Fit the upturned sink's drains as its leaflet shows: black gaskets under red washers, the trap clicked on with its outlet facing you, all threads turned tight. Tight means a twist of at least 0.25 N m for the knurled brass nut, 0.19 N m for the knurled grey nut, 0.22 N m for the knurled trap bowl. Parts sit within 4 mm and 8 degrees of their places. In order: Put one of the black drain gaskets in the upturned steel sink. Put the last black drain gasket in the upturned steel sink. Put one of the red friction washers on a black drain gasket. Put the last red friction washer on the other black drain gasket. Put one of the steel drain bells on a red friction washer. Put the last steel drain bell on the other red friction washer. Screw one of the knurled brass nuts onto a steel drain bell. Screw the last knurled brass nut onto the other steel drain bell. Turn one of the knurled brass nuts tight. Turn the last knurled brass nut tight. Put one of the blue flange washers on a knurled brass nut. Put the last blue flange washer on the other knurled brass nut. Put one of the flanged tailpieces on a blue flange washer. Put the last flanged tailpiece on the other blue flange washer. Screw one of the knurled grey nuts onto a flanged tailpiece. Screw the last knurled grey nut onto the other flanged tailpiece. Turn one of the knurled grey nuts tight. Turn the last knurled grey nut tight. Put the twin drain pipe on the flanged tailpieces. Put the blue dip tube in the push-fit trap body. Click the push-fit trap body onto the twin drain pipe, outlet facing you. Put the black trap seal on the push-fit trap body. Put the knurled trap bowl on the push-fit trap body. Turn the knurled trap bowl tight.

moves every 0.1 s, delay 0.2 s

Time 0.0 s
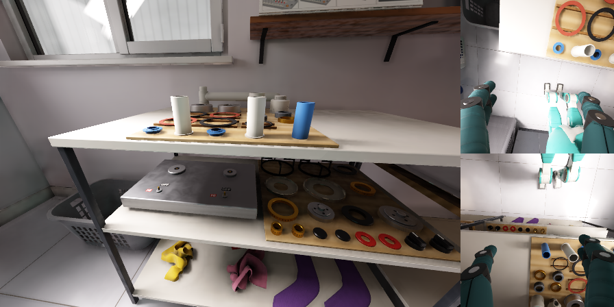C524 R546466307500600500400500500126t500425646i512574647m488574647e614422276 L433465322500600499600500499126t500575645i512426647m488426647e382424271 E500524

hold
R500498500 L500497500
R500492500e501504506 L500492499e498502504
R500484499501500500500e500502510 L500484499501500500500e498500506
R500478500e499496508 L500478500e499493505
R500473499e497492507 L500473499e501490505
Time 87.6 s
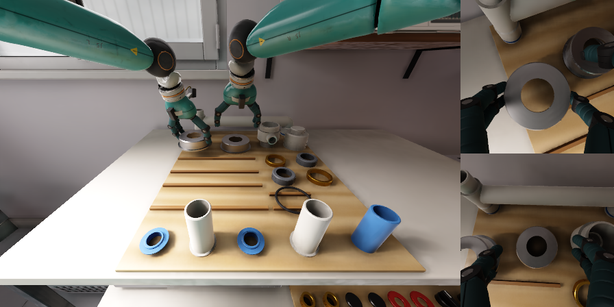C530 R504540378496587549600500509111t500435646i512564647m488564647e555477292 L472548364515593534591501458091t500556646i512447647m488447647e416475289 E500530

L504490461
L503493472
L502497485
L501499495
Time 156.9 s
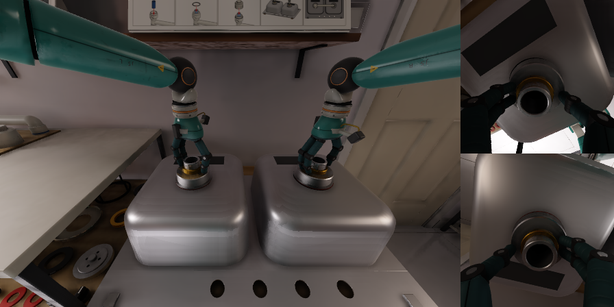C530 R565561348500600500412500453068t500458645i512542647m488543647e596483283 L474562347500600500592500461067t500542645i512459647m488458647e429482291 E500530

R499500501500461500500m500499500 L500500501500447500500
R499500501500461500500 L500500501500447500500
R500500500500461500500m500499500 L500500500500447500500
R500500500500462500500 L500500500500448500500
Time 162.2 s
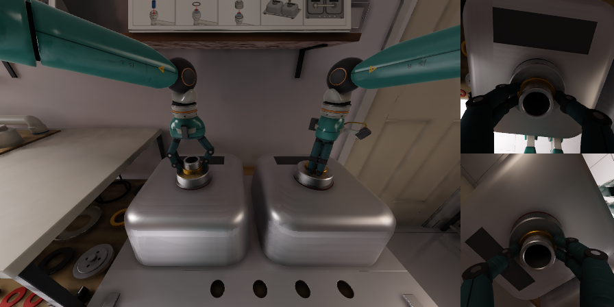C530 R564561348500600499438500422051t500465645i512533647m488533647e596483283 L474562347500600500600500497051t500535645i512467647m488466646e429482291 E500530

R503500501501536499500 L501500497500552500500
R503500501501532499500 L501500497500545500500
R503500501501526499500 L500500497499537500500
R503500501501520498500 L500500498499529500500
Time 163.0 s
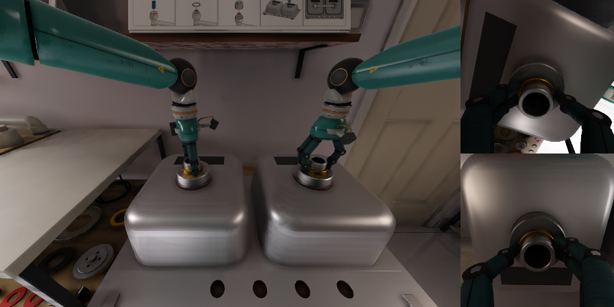C530 R564561348499600500400499495051t500465645i512532647m488533647e596483283 L474562347500600500530500405051t500534645i512467647m488466647e429482291 E500530

R503500501501502498500 L500500499499504501500
R503500501500503498500
R500500500500500500500 L500500500500499500500
hold
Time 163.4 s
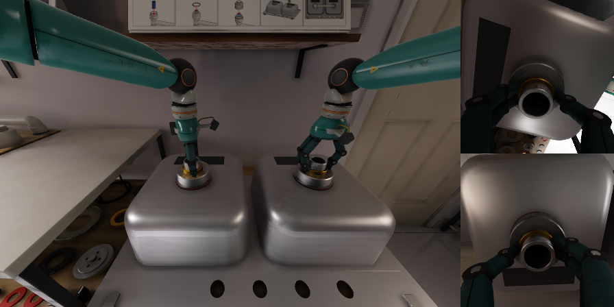C530 R564561348499600500400499500051t500465645i512532647m488533647e596483283 L474563347500600500523500403051t500534645i512467647m488466647e429482291 E500530

hold
hold
hold
R501500501500502499500 L499500499499503500500
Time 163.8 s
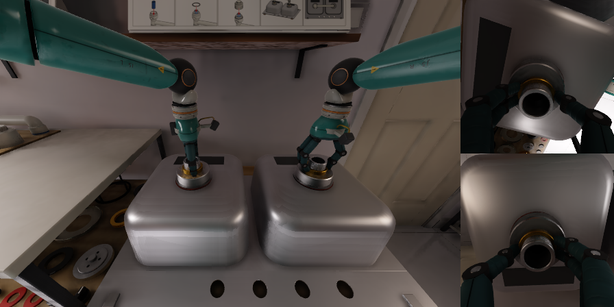C530 R564561348499600500400499499051t500465645i512532647m488533647e597483283 L474563347500600500525500403051t500534645i512467646m488466647e429482291 E500530

R502500502500506498500 L498500499499506500500
R502500502500512498500 L498500499499513500500
R502500501500518499500 L498500499500518500500
R502500501500516499500 L498500499500516500500
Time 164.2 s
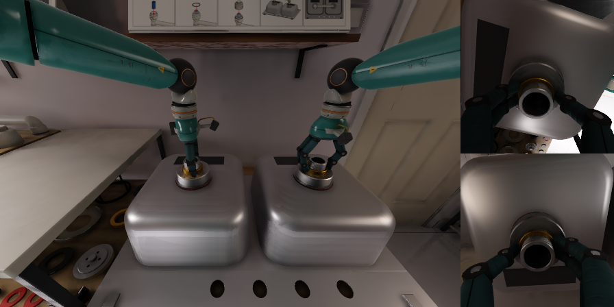C530 R564561348499600500400499507051t500465645i512532647m488533647e596483283 L474562347500600500516500401051t500534645i512466646m488466646e429482291 E500530

R502500502500511498500 L499500500499511500500
R502500502500507499500 L500500500499506500500t500479494i500520495
hold
hold
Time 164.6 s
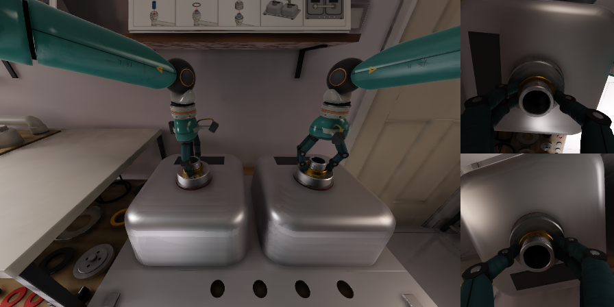C530 R564561348499600499402500521050t500465645i512531647m488533647e596483283 L473562347500600500502500400050t500534645i512466647m488467646e429482291 E500530

R500500500500500500500
hold
hold
hold
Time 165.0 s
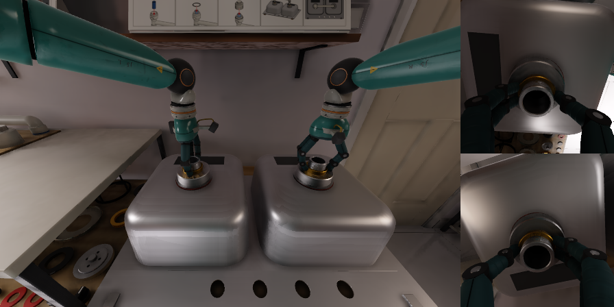C530 R564561348499600500402499520050t500465645i512531647m488533647e596483283 L473562347500600500501500400050t500534645i512466646m488467646e429482291 E500530

Rt500514498i500489498m500488498 Lt500487497i500513498m500510498
Rt500502500i500498500m500498500 Lt500498500i500502500m500502500
Rt500499500i500501500m500501500 Lt500501500i500499500m500499500
Rt500498500i500503500m500503500 Lt500502500i500497500m500497500
Rt500497500i500504500m500503500 Lt500503500i500497500m500497500
Rt500494500i500508500m500506500 Lt500506500i500494500m500494500
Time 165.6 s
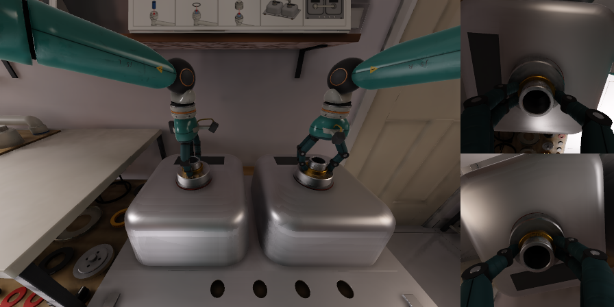C530 R564561348499600500402499521054t500463646i512533647m488535647e596483283 L473562347500600500501500400054t500536645i512464647m488466647e429482291 E500530

Rt500492500i500513500m500510500 Lt500509500i500491500m500490500
Rt500495500i500513499m500511500 L500500500t500507500i500490500m500490500
Ri500510499m500509499 Li500492500m500491500
Ri500503499m500505499
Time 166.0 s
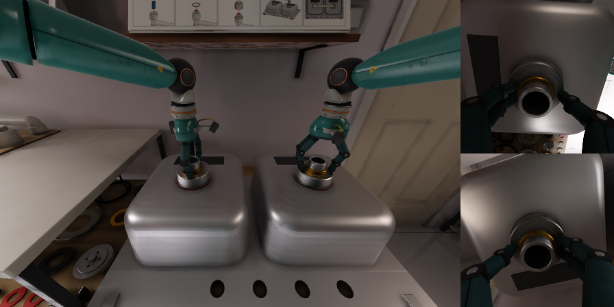C530 R564561348499600499402499522071t500455646i512544647m488543647e596483283 L473562346500600500500500400070t500544645i512456647m488457647e429482291 E500530

Ri500498500m500500499
Ri500496500m500497500 Li500501500m500499500
R501497501500501499500 L500497500i500504500m500503500
R502490502500502499500 L500488500m500504500
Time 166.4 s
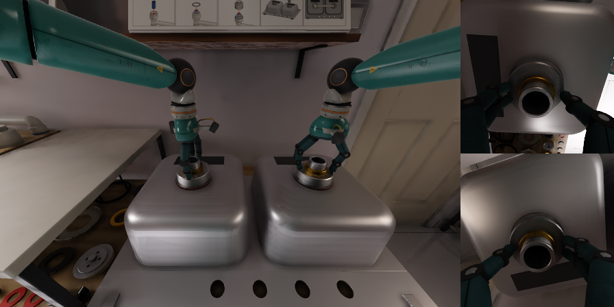C530 R564561348499600499402499522074t500455646i512547646m488547646e596483283 L473562346500600500500500400076t500545645i512452647m488452647e429482291 E500530

R502482502 L500480500
R500477501 L500475500
R500477500m500499500 L500475500
R500481500 L500479500
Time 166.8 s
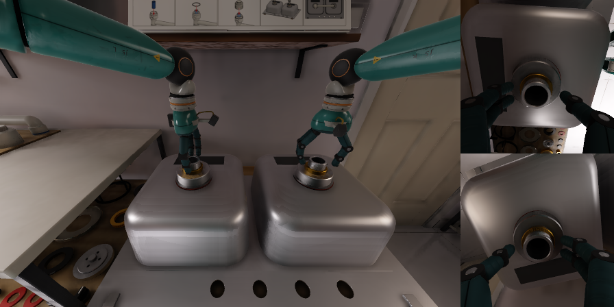C530 R564555348500600499403500523072t500455646i512544646m488545646e597480283 L473555346500600500500500400072t500545645i512455647m488455647e427478291 E500530

R500487500 L500485500
R500493500 L500493500
hold
R500500500
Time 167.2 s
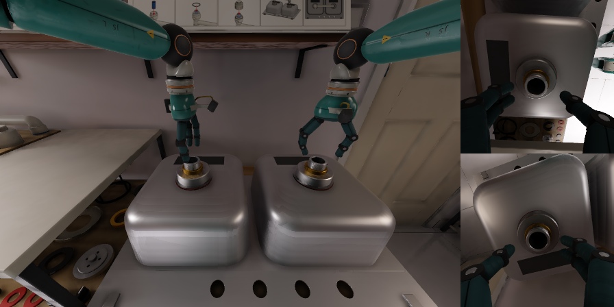C530 R564548348500600500403500523072t500455646i512544646m488544646e599477283 L473548346500600500500500400072t500545645i512455647m488456647e425474291 E500530

hold
hold
hold
L500501500
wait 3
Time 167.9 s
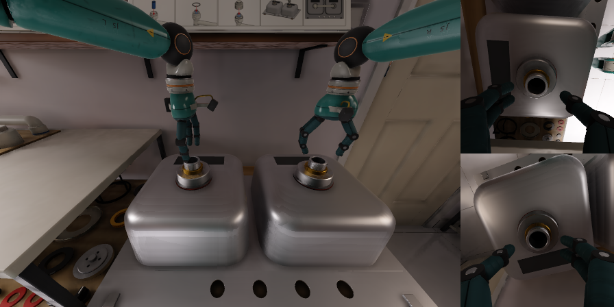C530 R564548348500600499403500523072t500455646i512544646m488544646e599477283 L473548346500600499500499400072t500545645i512455647m488456647e425474291 E500530

Lt500501500m500499500
Lt500507502i500494501m500493501
Lt500514503i500483502m500483502
Lt500523501i500479501m500479501
Lt500521499i500480499m500481499
Li500485498m500485498
Lt500509498
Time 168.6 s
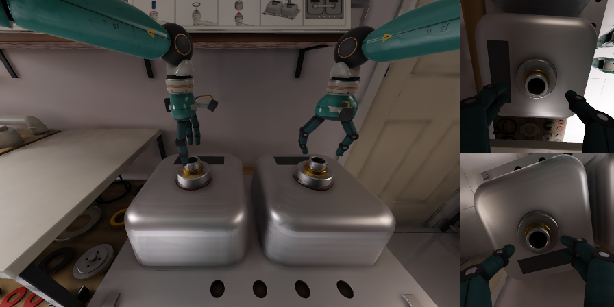C530 R564548348500600499403500523072t500455646i512544646m488544646e599477283 L473548346500600499500499400108t500563648i512438648m488438649e425474291 E500530

Lt500504499
hold
Rt500499500i500500501m500501500
Rt500493502i500506502m500507502
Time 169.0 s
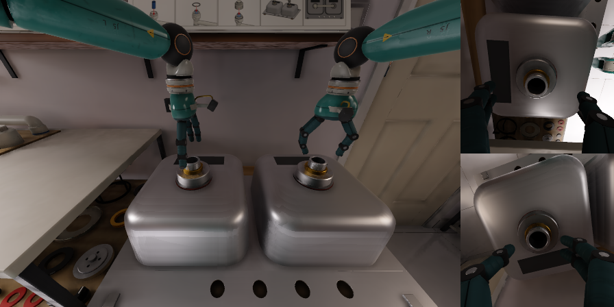C530 R564548348500600499403500523072t500455646i512544646m488544646e599477283 L473548346500600499500499400126t500575646i512426647m488426647e425474291 E500530

Rt500483502i500517502m500517502
Rt500475500i500521501m500523501
Rt500477498i500521499m500522499
Ri500515498
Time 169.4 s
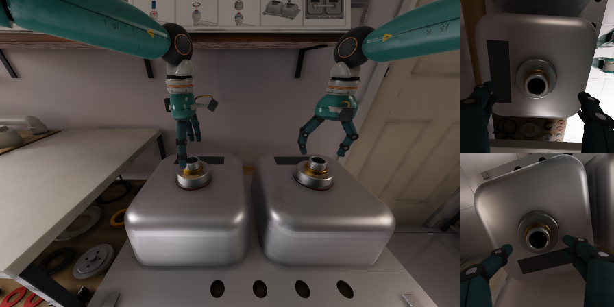C530 R564548348500600499403500523086t500448647i512551648m488552648e599477283 L473548346500600499500499400126t500575646i512426647m488426647e425474291 E500530

Rt500493498
Rt500498500
hold
R496499499501497500500t500509500i500494499m500494499 L498498496500497500500t500493500i500507500m500507500
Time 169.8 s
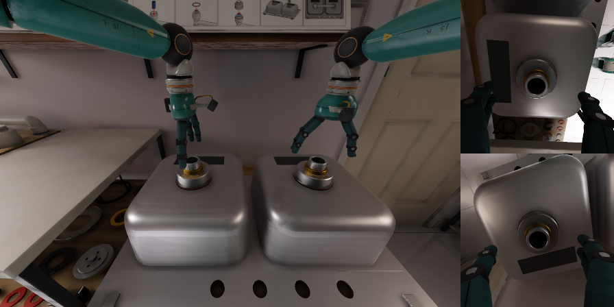C530 R564548348500600499403500523126t500426646i512573647m488573647e599477283 L473548346500600499500499400126t500575646i512426647m488426647e425474291 E500530

R488498495500487500500t500512500i500489500m500488500 L494494488500489500500t500488500i500512500m500512500
R479496491500478500500t500511499i500489499 L489490480500481500500t500489500i500511500m500511500
R472495488500471500500t500508499i500489499m500489499 L486486472500475500500t500491499i500511499m500511499
R470494487500468500500t500507500i500489500m500489500 L484484468500471500500t500493500i500511500m500511500
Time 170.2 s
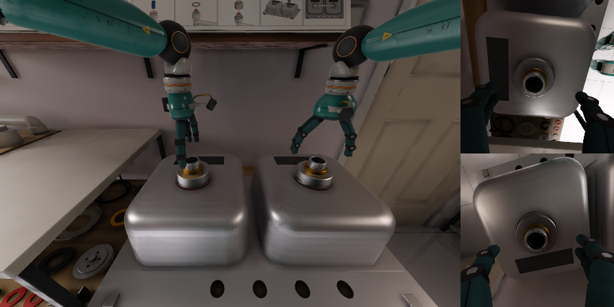C530 R561548347500600500401500510113t500434646i512565647m488565647e598476283 L471547343500600500511500401114t500566646i512435647m488435647e419472290 E500530

R470494487500467500500t500506500i500488500m500489500 L483483467500469500500t500494500i500511500m500511500
R470494487499467500500t500506500i500487500m500488500 L483483467500469500500t500494500i500512500m500512500
R470494486499467500500t500507500i500488497m500489498 L484483467500469500500t500494499i500512497m500512497
R470494486500467500500t500507500i500488491m500489493 L485485470500471499500t500493500i500512493m500512493
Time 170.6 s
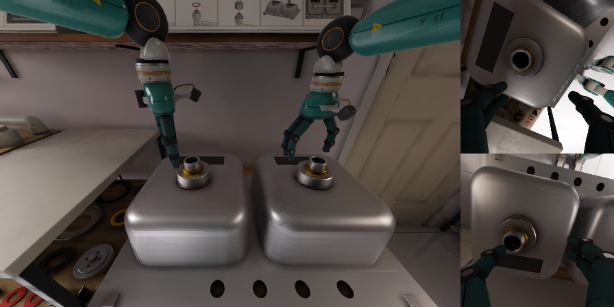C530 R548545341500600500407501463092t500443646i512552647m488552647e595475285 L464540329500600500552500415092t500557646i512448647m488448647e404466284 E500530

R470494487500467500500t500508500i500491491m500488487 L488489476499477499500t500492500i500512487m500512487
R469494487499467500500t500509497m500495493 L492493484499485500500t500491498i500505493m500505493
R470495487499467500500t500509494i500496494m500496493 L496496493t500491494i500504493m500504493
R470494487500467501500t500509491 L499499499500498500500t500491491i500501497
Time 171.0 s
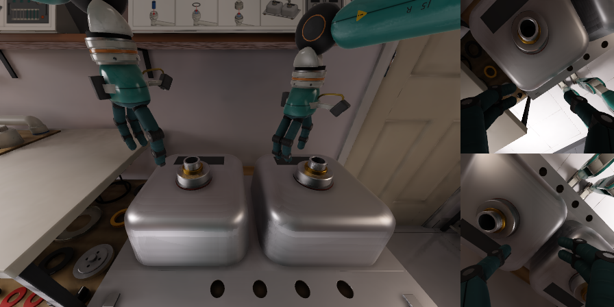C530 R535543335501600500437501423068t500451646i512537638m488536638e591474287 L458534317500600501580500440067t500549646i512464637m488464637e395463279 E500530

R470494488500468501500 Lt500495494
R469494487499467500500t500504494i500500499 Lt500495493
R469494487499467500500t500503495 Lt500496495
R470494487500467500500t500503500i500498499m500497499 Lt500497500i500502500m500502500
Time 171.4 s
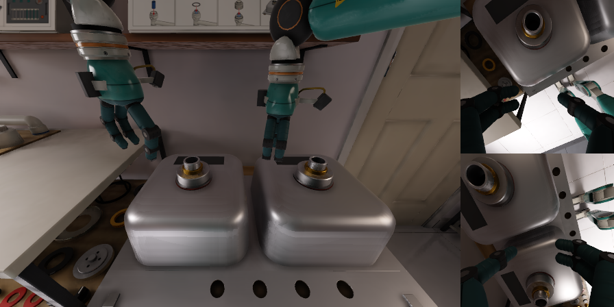C530 R523540330500600501476501403055t500462637i512534634m488534634e586473289 L458533316500600501582500443055t500539638i512466633m488466633e394462278 E500530

R470494487500467500500t500498502i500501500m500500499 Lt500502502i500499500m500499500
R470494487500467500500t500501499i500501500m500499500 Lt500500499i500501500m500499500
R470494487500467500500t500501497i500501500m500501500 Lt500499497i500499500m500499500
R471495487500469500500m500501501
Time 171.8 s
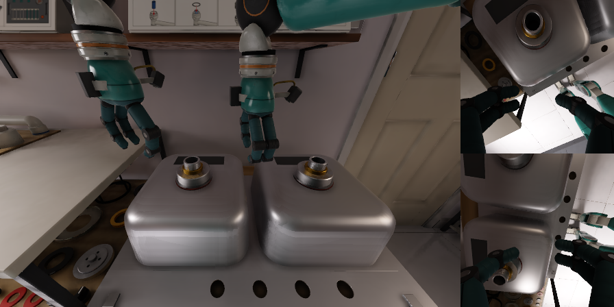C530 R510538324501600501526500403051t500464635i512533633m488533633e577472292 L458533316500600500582500443052t500536635i512467633m488467633e394462278 E500530

R477496490499475500500
R484497493499483500500
R492498497500492501500
hold
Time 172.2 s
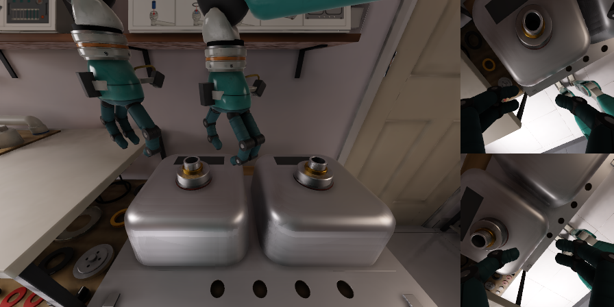C530 R497535318501600500568500426051t500465632i512534633m488534633e567471293 L458533316500600500582500443052t500535633i512466633m488466633e394462278 E500530

R501500500500500500500
hold
hold
B500501500
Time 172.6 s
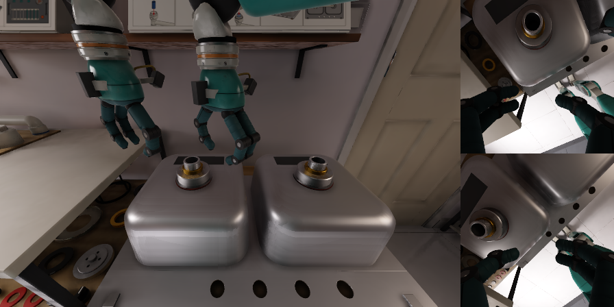C530 R496535318501600501571500429051t500465632i512534633m488534634e567471293 L458533316500600501582500443052t500535633i512466633m488466633e394462278 E500530

B500503500
L500500500 B499504500
B499505500
B499507500
B499509500
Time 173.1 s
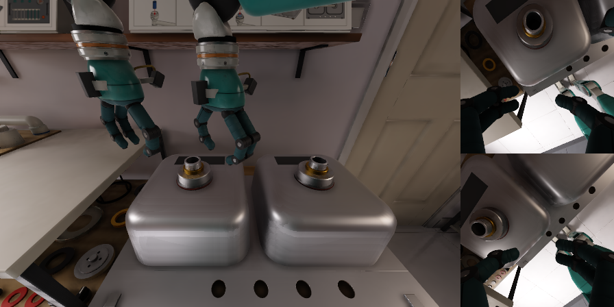C530 R496535318501600500571500429051t500465632i512534633m488534634e567470293 L458533316500600500582500443052t500535633i512466633m488466633e394462278 E500530

B499510500
B499511500
B499512500
B499514500
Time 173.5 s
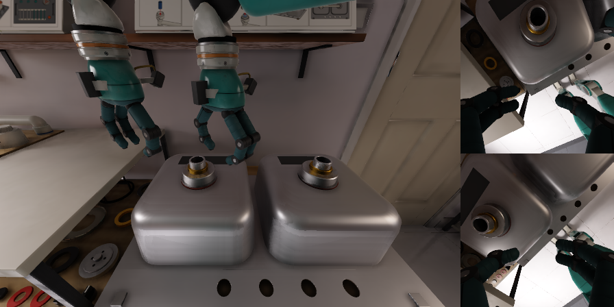C530 R496535318501600500571500429051t500465632i512534633m488534634e567471293 L458533316500600501582500443052t500535633i512466633m488466633e394462278 E500530

B499515500
B498517500
B498518500
B498519500
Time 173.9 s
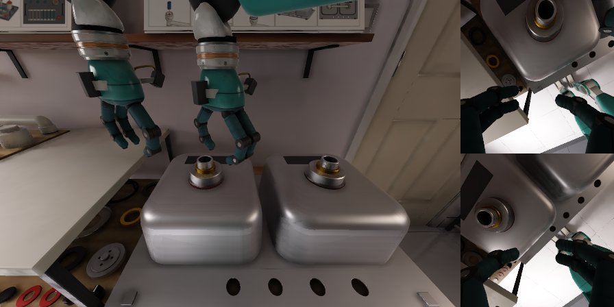C530 R496535318501600500571500429051t500465632i512534633m488534634e566471293 L458533316500600501582500443052t500535633i512466633m488466633e393462278 E500530

B498520500
B498522500
B498523500
B497525500
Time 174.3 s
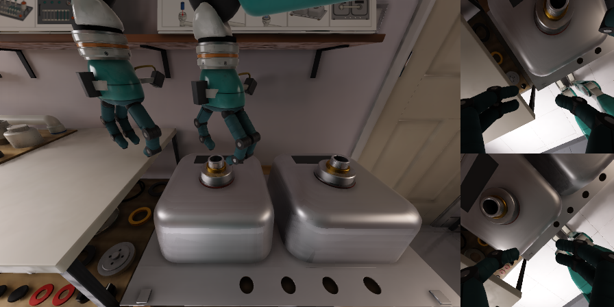C530 R496535318500600500571500429051t500465632i512534633m488534634e566471293 L458533316500600501582500443052t500535633i512466633m488466633e394462278 E500530

B497526500
B497527500
B497527500
B497528500
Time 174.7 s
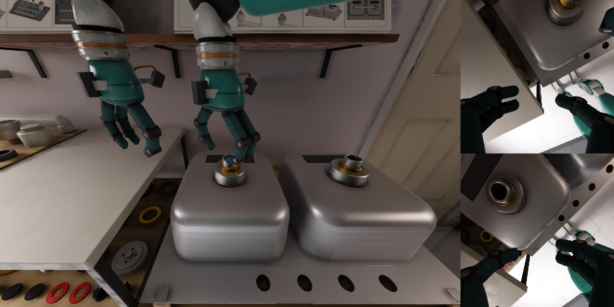C530 R496535318501600501571500429051t500465632i512534633m488534634e565471293 L458533316500600501582500443052t500535633i512466633m488466633e393462278 E500530

B497530500
B497531500
B497532500
B497532500
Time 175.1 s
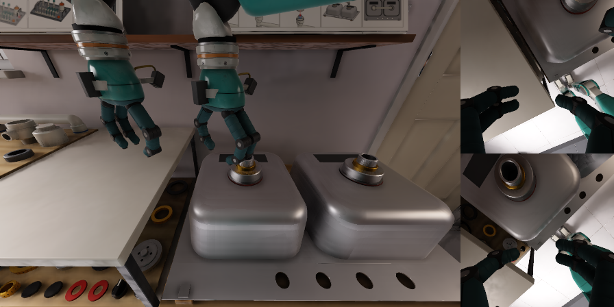C530 R496535318500600500571500429051t500465632i512534633m488534634e566471293 L458533316500600501582500443052t500535633i512466633m488466633e394462278 E500530

B497533500
B496534500
B496535500
B496536500
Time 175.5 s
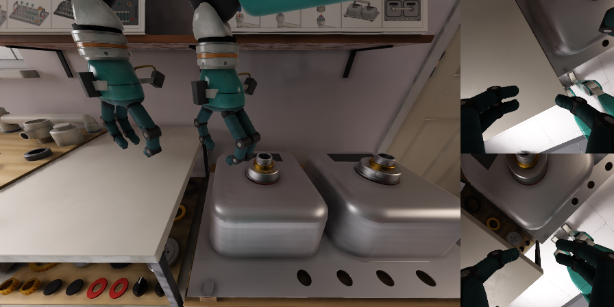C530 R496535318500600500571500429051t500465632i512534633m488534634e566471293 L458533316500600501582500443052t500535633i512466633m488466633e394462278 E500530

B496537500
B496537500
B496538501
B496538501
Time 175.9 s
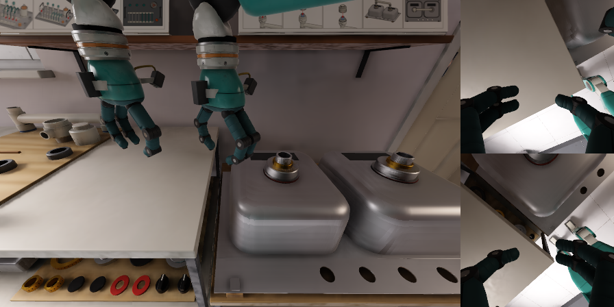C530 R496535318501600500571500429051t500465632i512534633m488534634e567471293 L458533316500600501582500443052t500535633i512466633m488466633e394462278 E500530

B496539500
B496539499
B496539500
B496540500
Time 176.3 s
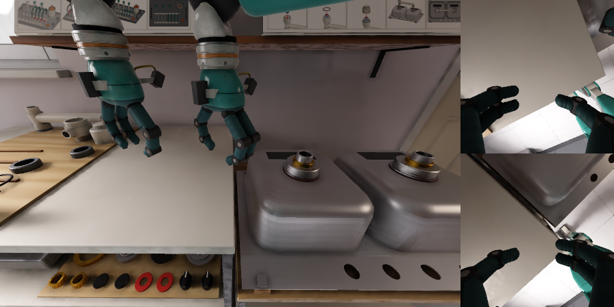C530 R496535318501600500571500429051t500465632i512534633m488534634e564471293 L458533316500600501582500443052t500535633i512466633m488466633e392462278 E500530

B496541500
B496541500
B496541500
B496541500
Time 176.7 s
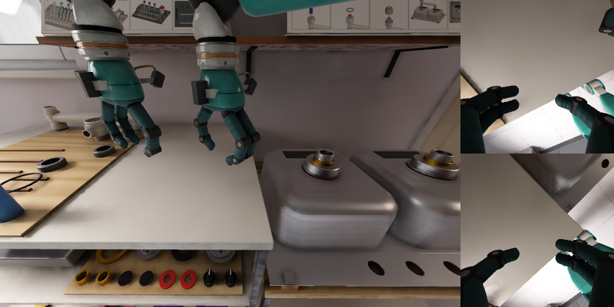C530 R496535318500600500571500429051t500465632i512534633m488534634e566471293 L458533316500600501582500443052t500535633i512466633m488466633e394462278 E500530

B496541500
B496541500
B496541500
B495540500
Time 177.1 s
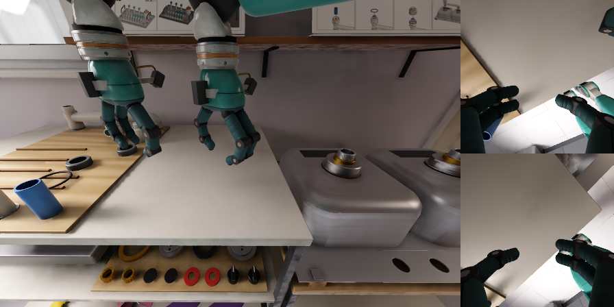C530 R496535318501600500571500429051t500465632i512534633m488534634e567471293 L458533316500600501582500443052t500535633i512466633m488466633e394462278 E500530

B495540500
B496541500
B496541500
B496540500
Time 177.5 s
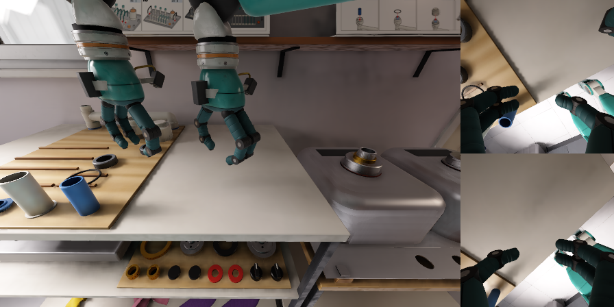C530 R496535318501600500571500429051t500465632i512534633m488534634e567471293 L458533316500600500582500443052t500535633i512466633m488466633e394462278 E500530

B496540500
B496539500
B496539500
B496539501
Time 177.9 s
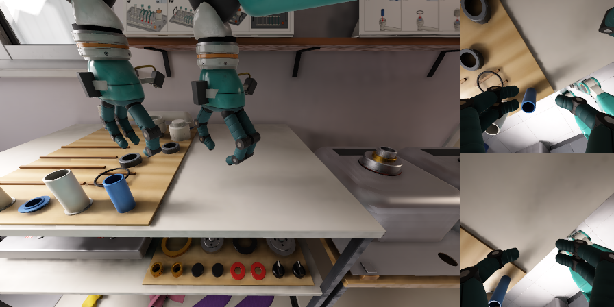C530 R496535318501600500571500429051t500465632i512534633m488534634e564471293 L458533316500600501582500443052t500535633i512466633m488466633e392462278 E500530

B496538501
B496537500
B496537499
B496536500
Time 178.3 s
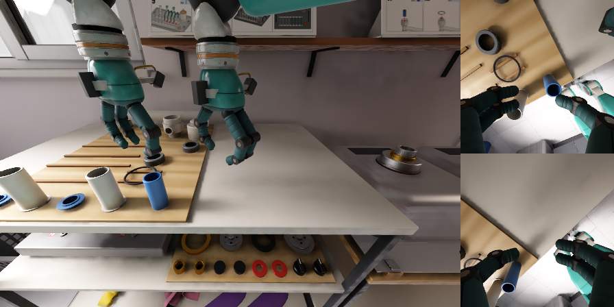C530 R496535318501600500571500429051t500465632i512534633m488534634e567471293 L458533316500600501582500443052t500535633i512466633m488466633e394462278 E500530

B497536500
B497535500
B496534500
B496533500
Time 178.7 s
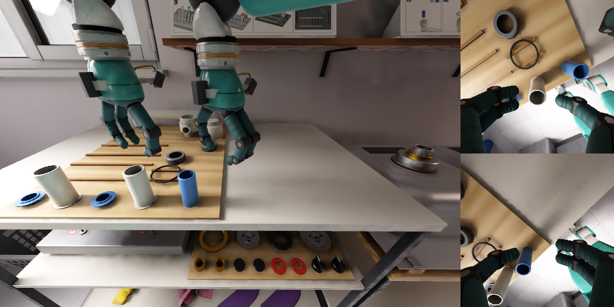C530 R496535318501600501571500429051t500465632i512534633m488534634e565471293 L458533316500600501582500443052t500535633i512466633m488466633e392462278 E500530

B497532500
B497531500
B497530500
B497530500
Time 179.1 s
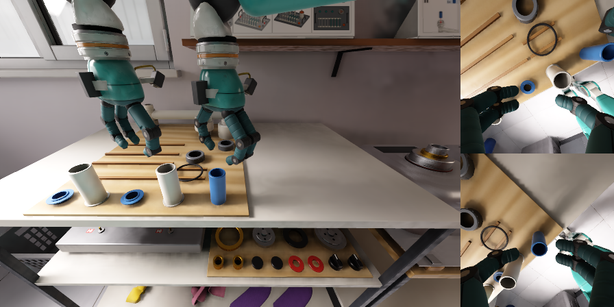C530 R496535318501600501571500429051t500465632i512534633m488534634e567471294 L458533316500600501582500443052t500535633i512466633m488466633e394462279 E500530

B497529500
B497527500
B497526500
B497525500
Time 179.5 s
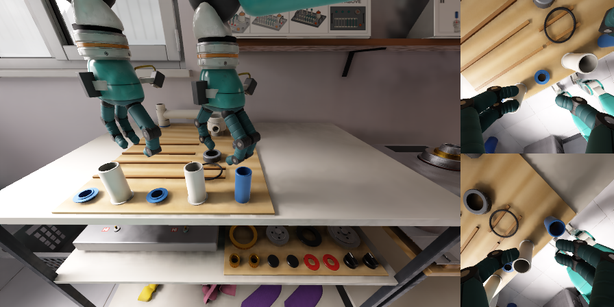C530 R496535318501600500571500429051t500465632i512534633m488534634e567471293 L458533316500600501582500443052t500535633i512466633m488466633e394462278 E500530

B498524500
B498523500
B498521500
B498520500
